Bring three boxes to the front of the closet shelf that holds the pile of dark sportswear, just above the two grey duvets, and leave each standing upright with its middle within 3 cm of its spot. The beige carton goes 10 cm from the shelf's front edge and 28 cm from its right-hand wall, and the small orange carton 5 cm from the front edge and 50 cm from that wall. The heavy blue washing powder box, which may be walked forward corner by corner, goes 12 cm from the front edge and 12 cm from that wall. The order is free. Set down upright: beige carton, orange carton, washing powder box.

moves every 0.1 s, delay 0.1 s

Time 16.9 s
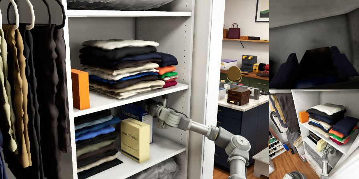C514 R506609635435481574575500566054e619648567

R494512508495501496500
hold
R498510504497500498500
hold
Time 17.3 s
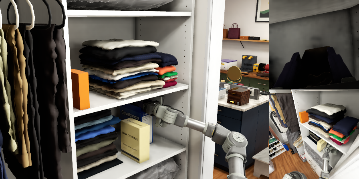C514 R504610637435487575576500566036e618644566

hold
hold
hold
hold
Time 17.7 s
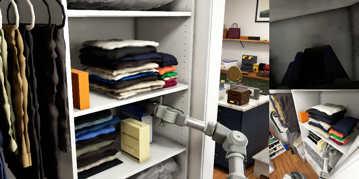C514 R504610637435488575575500566036e618643565

hold
R501506501
R503506499500500500500
R505506496
R508506492
R511506489e514509499
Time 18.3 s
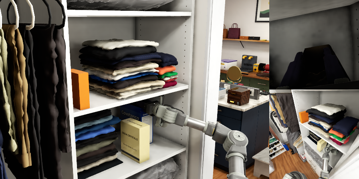C514 R505610636435489575575500566036e619642565

R513507487
R514507485
R516508484
R517508482500500500500
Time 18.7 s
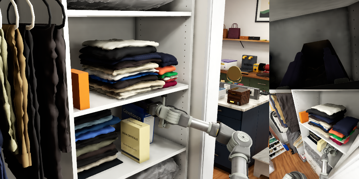C514 R509611631435489575576500565036e624643563

R517509482
R516509483499500500500
R514509485e518506494
R512508488e515506495
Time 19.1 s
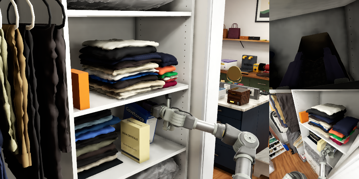C514 R514612625435490575576500565036e630642560

R508507492500499500540e511507498
R505506496500499500540e507506499
R503505498500499500540e505506501
R502504500500500500540
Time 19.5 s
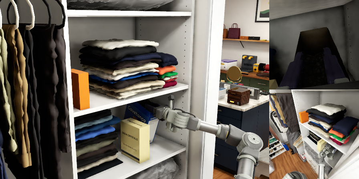C514 R517613623435490575575500566054e633643559

R500505500500500500531
hold
R499506500
hold
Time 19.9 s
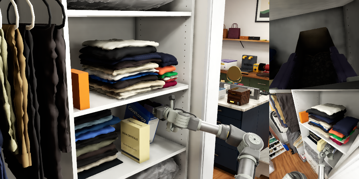C514 R517612623435490575576500566057e633643559

hold
hold
hold
hold
hold
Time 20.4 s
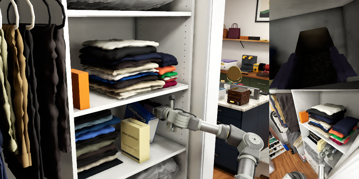C514 R517612622435490575576500565057e633643559

hold
R501504499
R505501495
R512500489
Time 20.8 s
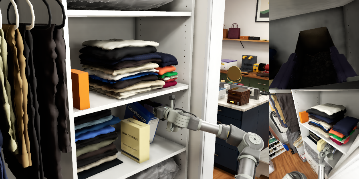C514 R517612622435490575576500566057e634642558

R519499482
R529498474e529500481
R536497468500500500500
R541496464
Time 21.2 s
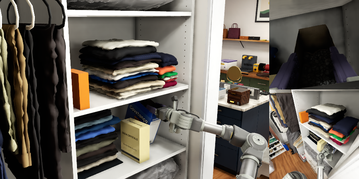C514 R522613617434490575575500566057e642643553

R542497464
R541497464e538504466
R540498464e536507466
R536497468501501501500e532507469
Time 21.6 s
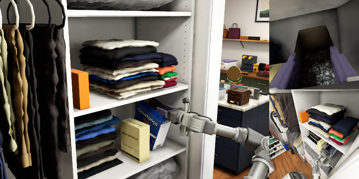C514 R536612606434491575575501566057e654643542

R529497474e526504472
R517497486500501500500e514497481
R505498498499501498500e502490490
R493498510496501495500e491479496
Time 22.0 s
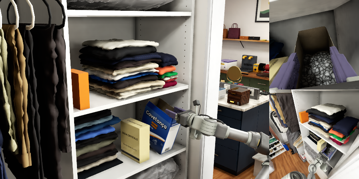C514 R544612598434491575575501566057e660643535

R485499518494500494500
R481500523492500492500
R479502526491501492500
R479504526490501491500e471465501
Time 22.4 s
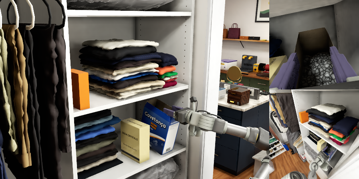C514 R539612604433501575575500567057e654633534

R480505525491501492500
R484506522492501494500
R488506518494502495500
R493505513496502497500
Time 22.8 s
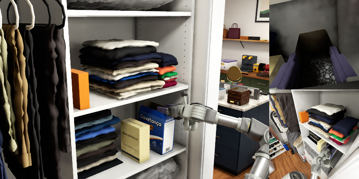C514 R532613611434514574575500567057e645624535

R496504508497501498500
hold
hold
R498503505499501500500
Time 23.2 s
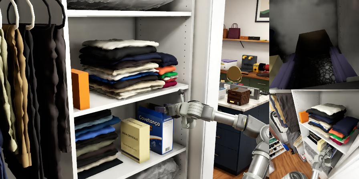C514 R531613613435518574575500566057e644623536

hold
R499503505
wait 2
R499503504499501500490
R499503504499501500490
R499503504499501500490
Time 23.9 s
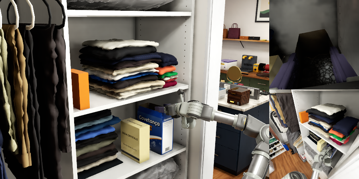C514 R531613613435518574575500566057e643623536

hold
R498503502500500500488
hold
hold
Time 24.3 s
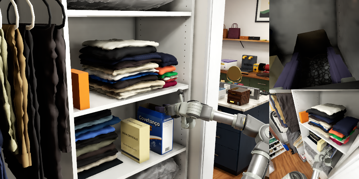C514 R531614614435519574575500566047e643623536

hold
hold
hold
R500500500
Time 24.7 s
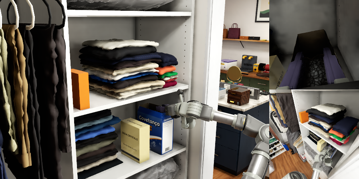C514 R531614614435518574575500566035e643623536

R503495496
R508488490
R516484480e514499484
R524483471500500501505e520501478
R525482459e524502473
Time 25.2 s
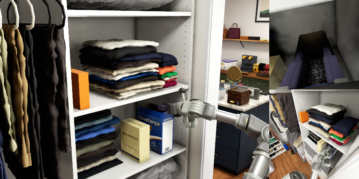C514 R535610609435518574575500566035e647622532

R521481450500500501516e523500469
R506479442501500501500e514493470
R490478439502500501510e503486473
R476478439502500502500e492479478
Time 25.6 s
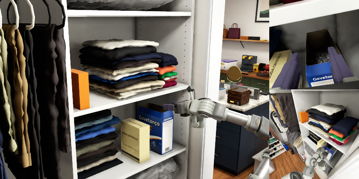C514 R539603592435517575576500565060e652621522

R467478441502500502500e484475481
R462477444502500502500e477472484
R459477447e471470485
R455477450502499501500e466469487
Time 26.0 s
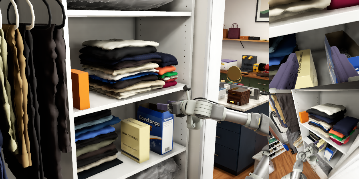C514 R528596574436514575576501565060e646612516

R453477452502499501503e462469486
R451477454e458469486
R450477455e455470484
R449477455501500501500e452472483
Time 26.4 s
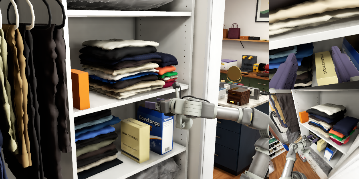C514 R513589558435512575576500565063e633602511

R449477456e451475480
R449477456e450477478
R449477456501499501500e450480476
R449476456502499501500e449482474
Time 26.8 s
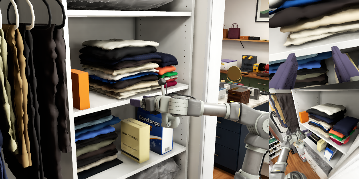C514 R496581544435512575576500565063e616594504

R450477456e449485472
R450477456e448488469
R450477456501500501500e447491467
R449477457501500502500
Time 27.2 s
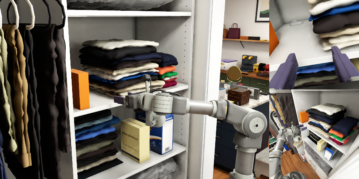C514 R480574530435511575576500565063e599589495

R447478459
R445481461
R446483465
R452486471
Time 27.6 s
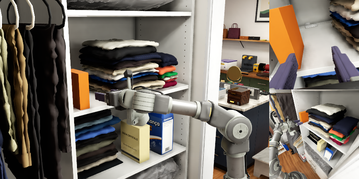C514 R463568517435510576576501565063e580590482

R462489478
R476493487
R488496494501499500500
R497498498
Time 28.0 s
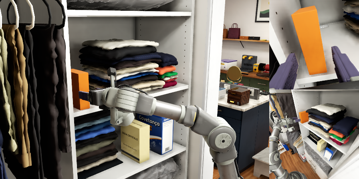C514 R452565511435509575576501565063e568593476

hold
hold
R500500500
hold
hold
